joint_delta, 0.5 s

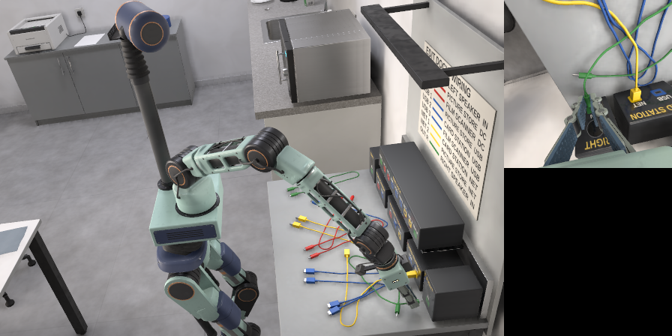R joints 39 60 7 74 18 28 -51, 641 -344 54, 41 0 -91, 0 100 1, 11. Torso joints 397. Base. Camera 313 -1231 1160, -6 83 -55, 99 -2 -13

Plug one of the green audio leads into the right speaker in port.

R479528487447496519521489
